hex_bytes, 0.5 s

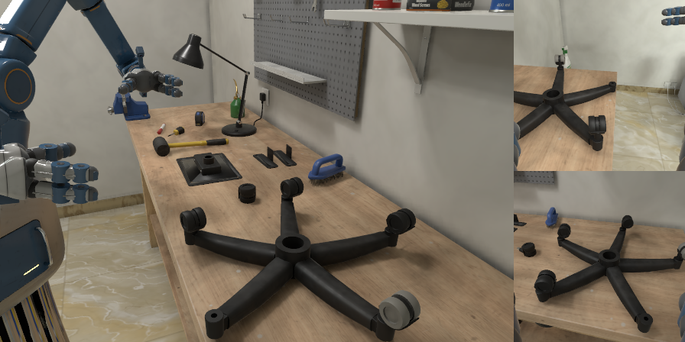R -278 222 535, 81 17 56, 56 5 -83, 115, tips 0 -72 116, 15 70 117, -15 70 117. L -281 205 1027, 48 10 -87, -87 -7 -49, 115, tips 0 72 116, 15 -70 117, -15 -70 117. Camera 1447, 0 40 92, 100 1 0

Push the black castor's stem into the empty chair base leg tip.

8008008008008008000008008008008008008008008008007106319889585DF5880A48007CB80480081A80280081A802
